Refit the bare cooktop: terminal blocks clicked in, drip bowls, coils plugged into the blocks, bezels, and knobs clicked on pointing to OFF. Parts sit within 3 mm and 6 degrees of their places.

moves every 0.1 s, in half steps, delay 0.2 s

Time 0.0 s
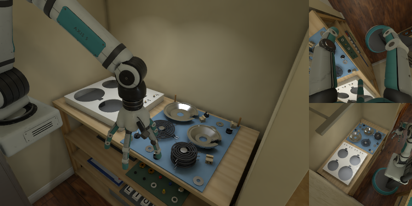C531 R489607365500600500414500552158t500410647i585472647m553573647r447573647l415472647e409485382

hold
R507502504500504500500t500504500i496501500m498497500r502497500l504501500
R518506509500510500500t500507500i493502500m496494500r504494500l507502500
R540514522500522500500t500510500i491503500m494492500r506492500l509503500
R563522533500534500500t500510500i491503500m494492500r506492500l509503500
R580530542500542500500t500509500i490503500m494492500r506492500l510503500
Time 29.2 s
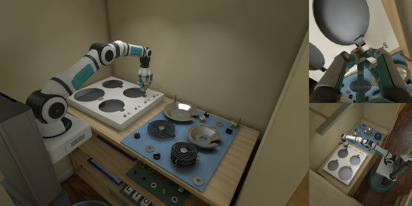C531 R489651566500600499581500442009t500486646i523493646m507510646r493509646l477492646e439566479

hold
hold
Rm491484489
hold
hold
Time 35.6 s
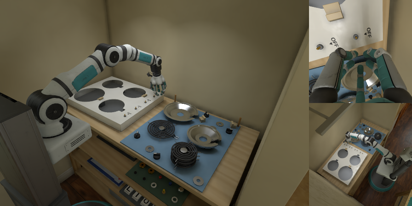C531 R518659556516598513597487481031t500476647i523493646m514519646r486519646l476493646e448565472

R591500460500464477500
R591500460501464475500
R590500461499464475500
R590500461499464475500
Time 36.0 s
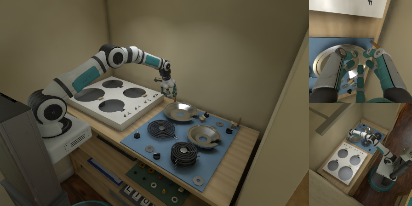C531 R539659548527594521595470509031t500476647i523493646m514519646r486519646l477492646e455565467

R590500461498466472500
R586500462498468472500
R572498469496472476500
R558500473497478480500
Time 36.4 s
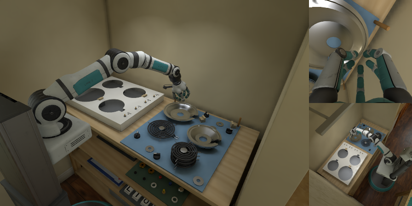C531 R560659540538588528582454533031t500476647i523493646m514519646r486519646l477492646e462569461

R539498482498486487500
R522498488498492491500
R509496496
R501498498
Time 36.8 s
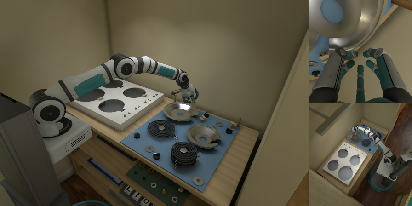C531 R573660535545583533568444547031t500476647i523493646m514519646r486519646l477492646e466574457

R496498499500500500500
hold
hold
R499498498 B500494500
B499485500
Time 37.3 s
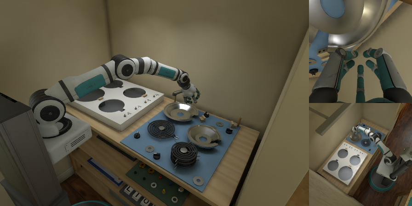C531 R575659534546582534566443549031t500476647i523493646m514519646r486519646l477492646e467575457

B498474500
B498463500
B497454500
B497448500
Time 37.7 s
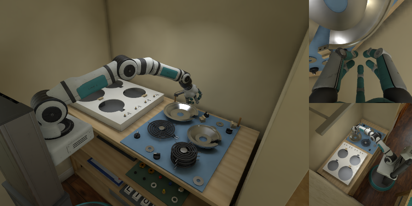C531 R579659531546582534566443549031t500476647i523493646m514519646r486519646l477492646e472575454

B497443500
B496438500
B496436500
B496436500
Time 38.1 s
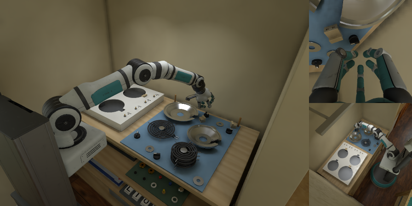C531 R598659518546582534566443549031t500476647i523493646m514519646r486519646l477492646e490575441

B496439499
B496443499
B497448500
B497455500
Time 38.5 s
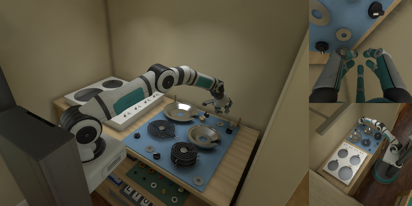C531 R621660502546582534566443548031t500476647i523493646m514519646r486519646l477492646e513575425

B498463500
B498473500
B499484500
hold
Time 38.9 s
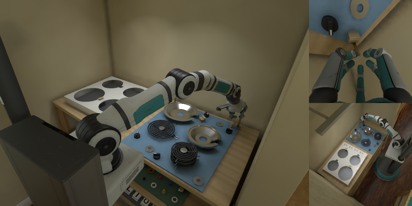C531 R638660490546582534566443548031t500476647i523493646m514519646r486519646l477492646e530575413

hold
hold
hold
hold
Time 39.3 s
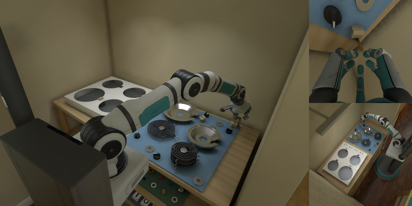C531 R641659488546582534566443549031t500476647i523493646m514519646r486519646l477492646e533574411

hold
hold
hold
hold
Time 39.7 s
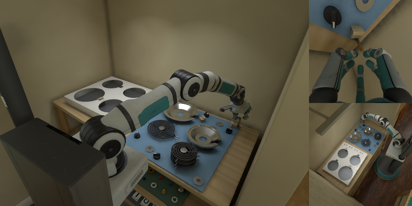C531 R641660488546582534566443548031t500476647i523493646m514519646r486519646l477492646e533575411

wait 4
R505502510
R513510520
R516528523
R515540521
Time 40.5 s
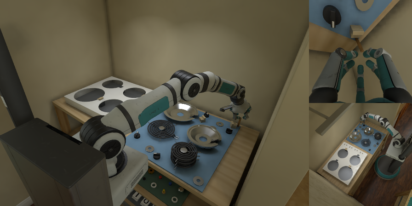C531 R642660489546582534566443548031t500476647i523493646m514519646r486519646l477492646e533577412

R507540512
R499532502
R497522497
R497514497
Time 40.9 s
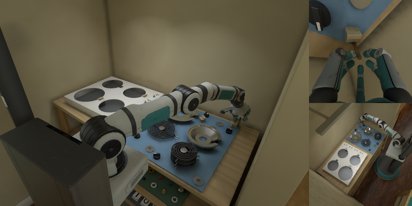C531 R645668494546582534566443549031t500476647i523493646m514519646r486519646l477492646e535593414

R499506498
hold
hold
hold
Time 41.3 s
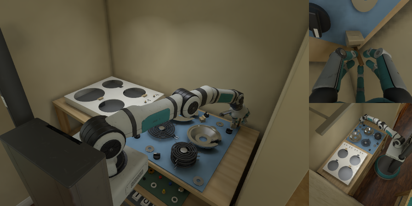C531 R645672494546582534566443548031t500476647i523493646m514519646r486519646l477492646e535596414

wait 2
R494496498
hold
R494496498
hold
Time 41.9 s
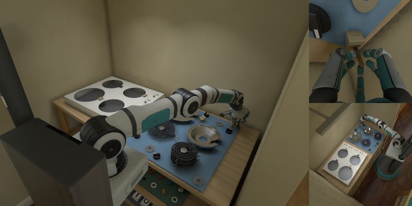C531 R645672494546582534566443548031t500476647i523493646m514519646r486519646l477492646e535596414

hold
Rt500502500i499500500m500499500r501499500l501500500
Rt500505500i496501500m498497500r503496500l504501500
Rt500505500
Rt500505500i496501500m497497500r503496500l504502500
